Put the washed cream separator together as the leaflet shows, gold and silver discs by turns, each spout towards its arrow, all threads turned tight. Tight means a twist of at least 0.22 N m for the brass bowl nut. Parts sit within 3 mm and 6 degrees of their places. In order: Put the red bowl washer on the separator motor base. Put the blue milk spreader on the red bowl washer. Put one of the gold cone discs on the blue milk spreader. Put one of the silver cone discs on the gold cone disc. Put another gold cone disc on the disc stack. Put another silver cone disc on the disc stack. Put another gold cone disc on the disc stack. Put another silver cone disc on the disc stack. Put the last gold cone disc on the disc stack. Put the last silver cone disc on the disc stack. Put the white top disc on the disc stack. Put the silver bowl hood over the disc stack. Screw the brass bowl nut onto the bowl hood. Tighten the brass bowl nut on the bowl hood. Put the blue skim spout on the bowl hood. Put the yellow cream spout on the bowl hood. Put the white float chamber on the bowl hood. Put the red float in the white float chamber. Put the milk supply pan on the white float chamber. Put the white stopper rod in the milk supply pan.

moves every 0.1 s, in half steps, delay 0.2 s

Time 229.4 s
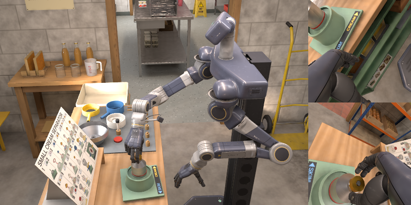C530 R475732530500600500472500404041t515519625i524575626m506575625r490540566l479539560e501704626 L536763516523597494589477462096t515512623i521394624m504394625r487393621l472396602e624707501

Rt501510497i499499498m500499498r500500499l500500499
Rt502524492i498492496m500492495r500500497l500500497
Rt503536485i498484494m499485493l501500497
Rt503536485i498484495r500500497
Rt503537484i498482494m499484494r500500497l501501498
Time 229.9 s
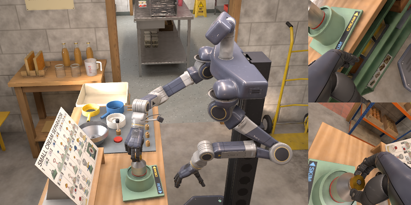C530 R475732530500600500472500404026t516526624i523567624m506567624r490540564l478539558e501704627 L536763516523597494589477462096t515512623i521394624m504394625r487393621l472396602e624707501

Rl501500498
Rr500500497l500500498
Rl500500498
Rr500501497l500500498
hold
Rr500501498l500501498
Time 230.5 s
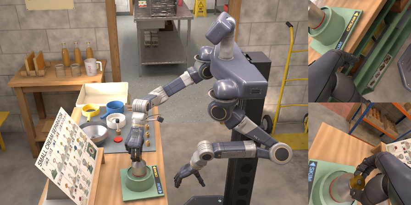C530 R475732530500600500471500404024t516527624i524566624m505566624r490540560l479540554e501704627 L536763516523597494589477462096t515512623i521394624m504394625r487393621l472396602e624707501

R500498500498512501500
R500498500498534501500
R500498500500550500500i497483495r500501499l500501499
R498498501501556502500e500500487
R496496501501546502500
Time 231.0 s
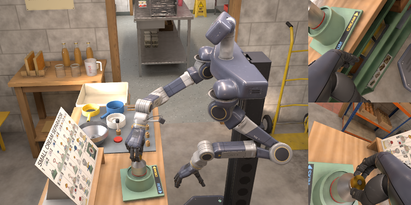C530 R476732530501600500452500412023t515528624i524564624m505567624r490541557l478541551e502705626 L536763516523597494589477462096t515512623i521394624m504394625r487393621l472396602e624707501

hold
R493498504500508500500t509536484i498487495m500482492r499501499
hold
hold
R493498504501526502500
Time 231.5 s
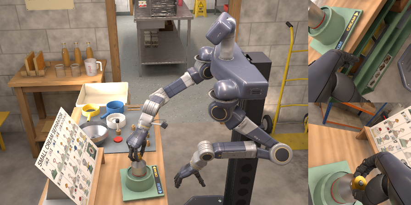C530 R476732530501600500436500423022t511528624i524562624m507568624r490543556l478542551e502705624 L536763516523597494589477462096t515512623i521394624m504394625r487393621l472396602e624707501

R493498504501544502500
R494496506501534502500t511536484
R492496507501516502500
Rt515536484i497489496m497480492
hold
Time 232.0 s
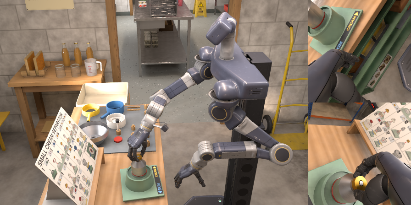C530 R476732529500600500422500437022t508528623i524561624m508569624r490543556l478542551e503706621 L536763516523597494589477462096t515512623i521394624m504394625r487393621l472396602e624707501

R501500504500500500500t516536484
hold
hold
hold
R503498501500500500500
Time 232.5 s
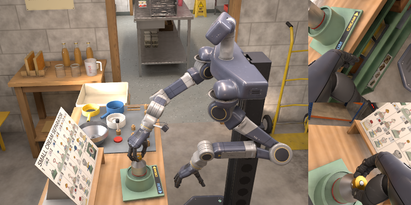C530 R476732529500600500423500437022t512528624i523562624m506569625r490543556l478542551e503706621 L536763516523597494589477462096t515512623i521394624m504394625r487393621l472396602e624707501

hold
hold
hold
Rt512535485m500480492
R499498504500504500500t506517495i499494498m500490497
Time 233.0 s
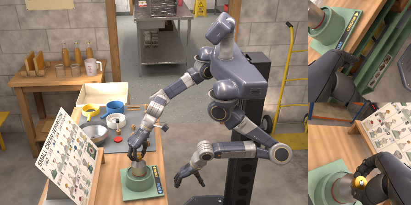C530 R476732529500600500423500436022t513528624i523562624m505569625r490543556l478542551e503706621 L536763516523597494589477462096t515512623i521394624m504394625r487393621l472396602e624707501

R492498509500508500500t499500500i500501500m499500500
R491498509500508500500t500498500i500501500m499501500
Rt500498500i500502500m500503500
Rt500498500i499503500m500504500
Rt500492500i499508500m500508500r500498502l500499502
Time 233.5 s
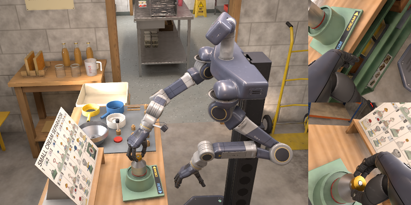C530 R475732530500600500421500438028t513525624i524565625m505570625r490543556l478542551e503706621 L536763516523597494589477462096t515512623i521394624m504394625r487393621l472396602e624707501

Rt501492500i499509500m501504500r500499503l500499503
Rt501495500m501500500r500498507l501498506
Rt501499500i501502500l500500504
Rt501501500m500499500r500500503l500500502
R503498501r500500502l500500502
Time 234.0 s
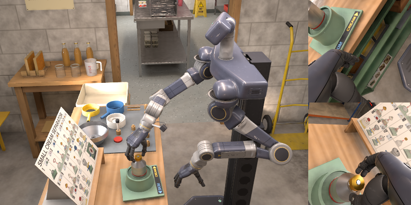C530 R475732530500600500421500439044t514517624i523576625m506576625r490540561l478540555e503706621 L536763516523597494589477462096t515512623i521394624m504394625r487393621l472396602e624707501

Rr500500502
R503486501r500500502
R503468501r500500502l501500501
R503456501l501500501
R503456501
R503468503l500499501
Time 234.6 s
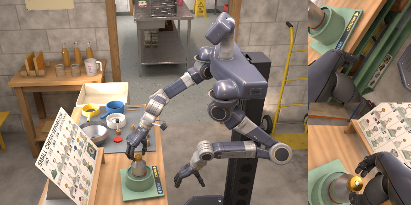C530 R475728530500600500421500439042t515518624i524575625m506575625r490540565l478540558e502703620 L536763516523597494589477462096t515512623i521394624m504394625r487393621l472396602e624707501

R501484504
hold
R501498502
hold
Rt500498501i500504501m500501501
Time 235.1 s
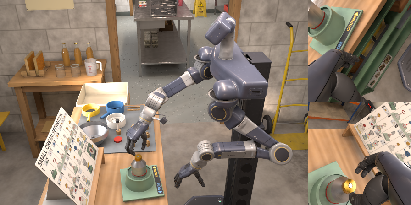C530 R475723530500600500421500439042t515518624i524575625m506575625r490540566l478539560e501702619 L536763516523597494589477462096t515512623i521394624m504394625r487393621l472396602e624707501

Rt500484501i500520499m500511500r500501505l501500502
Rt498467497i499537492m500531496r498512532l501501518
Rt499457487i497543485m499540490r495549548l496525542
Rt499466484i497529487m498541483r497576534l490565535
Rt499479486i498518489r500576503l490579506
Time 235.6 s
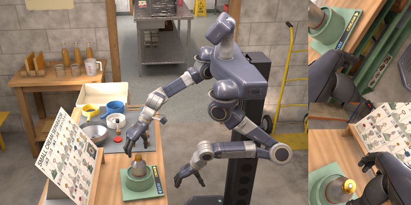C530 R475723530500600500421500439092t514493624i524604621m506597624r489545589l480538573e501701619 L536763516523597494589477462096t515512623i521394624m504394625r487393621l472396602e624707501

Rt502491491l494554485
Rt502496496l500522485
Rt502500500i500499501m500500501r500502499l502507493
R499490511500502500500t500504504i500495504m500495504r500495504l502501499
R496478525500504500500t500504505i500495505m500495505r500495504
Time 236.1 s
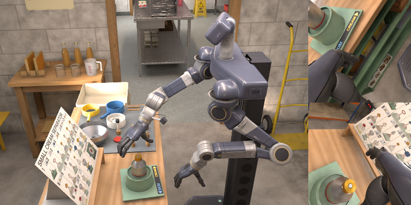C530 R475723530500600500421500439096t515464607i521630607m504630608r487630605l469621588e501701619 L536763516523597494589477462096t515512623i521394624m504394625r487393621l472396602e624707501

R489474554500508500500t500503502i500498501m500499500r500497503
R479480587500514500500t500512507i500493503m500496501e497508560
R472490613500516500500t500502501i500497502m500498501e504516581
R469500622500518500500t500509505i500493504m500496503e512524587
R470504624500518500500t501516507i500490505m500494503e522528585
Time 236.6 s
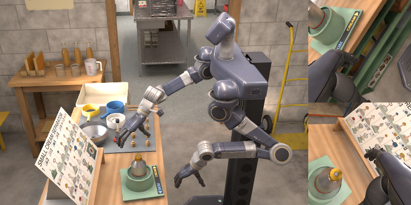C530 R471718544500600500416500446096t515474614i521621613m504624612r488625610l470621588e500702627 L536763516523597494589477462096t515512623i521394624m504394625r487393621l472396602e624707501

R470508624502518499500t500497499i500502499m500501500e529528581
R470510624502518499500t500489494i500508496e537526578
R469512622500518500500e542526575
R467514623501520502500e546526569
R468516625501520502500e550524561
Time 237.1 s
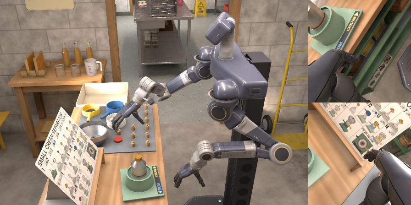C530 R461720581500600499407499462096t515471613i521623612m504624613r488625610l470621588e510711654 L536763516523597494589477462096t515512623i521394624m504394625r487393621l472396602e624707501

R469516622500518500500e550520555
R471516621500518500500e550518549
R469518622503518501500e549516540
R469520622503518501500e547512535
R468522620501520502500e544510530
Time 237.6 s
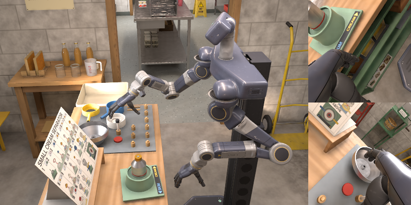C530 R452725615499600499402499479096t515470612i521624612m504624613r487625610l470621588e524717668 L536763516523597494589477462096t515512623i521394624m504394625r487393621l472396602e624707501

R468522620500520500500e539508527
R469522622501518502500e533504523
R471524621501518502500e528502522
R470526620501518502500e521500518
R470526618501518502500e514496516
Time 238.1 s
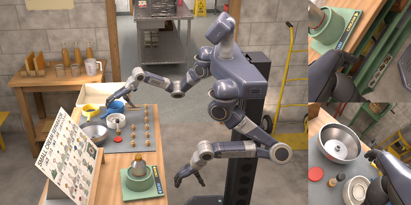C530 R444731645498600500400498495096t515469612i521624612m504624613r487625610l470621588e532718674 L536763516523597494589477462096t515512623i521394624m504394625r487393621l472396602e624707501

R470528618501520504500e509492516
R470530620501520504500e505488515
R470534618501518502500e498486513
R469536616501518502500e491482511
R472542606501516504500e488484508
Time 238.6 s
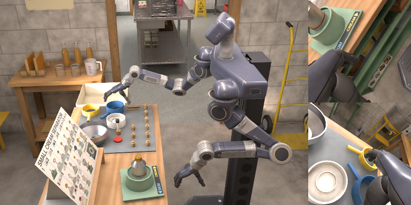C530 R435739677497600500401497513096t515469612i521624612m504624613r487625610l470621588e536717679 L536763516523597494589477462096t515512623i521394624m504394625r487393621l472396602e624707501

R477548594503514503500e487486504
R484550565503510503500e487494500
R492546528
R499532503501502502500
R501514496
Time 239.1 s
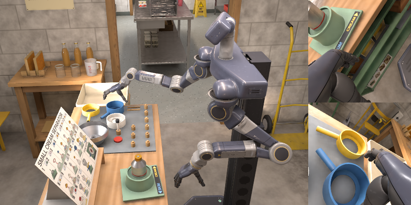C530 R429752702495600501403495525096t515469612i521624612m504624613r487625610l470621588e532713681 L536763517523597494589477462096t515512623i521394624m504394625r487393621l472396602e624707501

hold
L502500499
hold
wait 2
R503496495
hold
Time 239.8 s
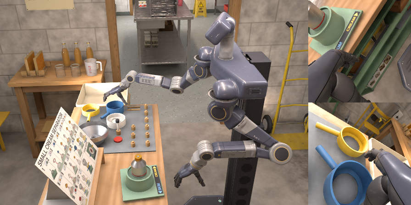C530 R428756702495600501403495525096t515469612i521624612m504624613r487625610l470621588e533714680 L536763516523597494589477462096t515512623i521394624m504394625r487393621l472396602e624707501

hold
R502502499m500499501r500499501l501499501
R501512497t500503502i500499500m500499500r500496503l501496504
R501524497t500511506i500494503m500496501
R501526497t500504503i500498502m500499501
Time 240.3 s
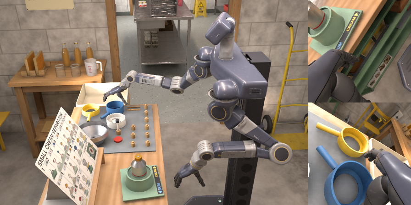C530 R429755701495600501403495525096t515469612i521624612m504624614r487625610l471621589e533714680 L536763516523597494589477462096t515512623i521394624m504394625r487393621l472396602e624707501

R501522497t500508504i500496502m500497501
R502512499t500496498i500500501m500499502
Rt500502501i500498501m500499501
Rt500516506i500491504m500495502
Rt500502501i500499501m500499501
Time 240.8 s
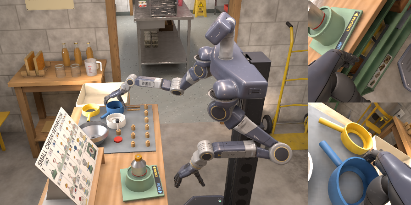C530 R428761701495600501403495525096t515478617i521619615m504620615r488621613l471617592e533715678 L536763516523597494589477462096t515512623i521394624m504394625r487393621l472396602e624707501

Rt500494498i500505498m500499502r500497502l500497502
Rt500491496m500498503r500495504l500496504
Rm500496503
Rm500495503r500495503l500496504
Rt500501500i500499500m499500500
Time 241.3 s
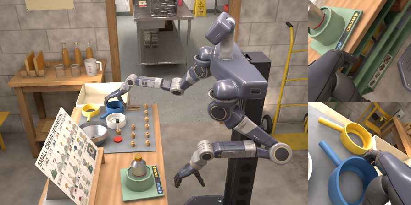C530 R428761701495600501403495525096t515477617i521621615m504618618r488618615l471615594e533715678 L536763516523597494589477462096t515512623i521394624m504394625r487393621l472396602e624707501

Rt500505503i500497502m500499500r500498501
Rt500510504i500495503m500498500
Rt500513505i500494503m500496501
Ri500495502r500499501
Rt500507503i500496502m500496502r500498501l500498501
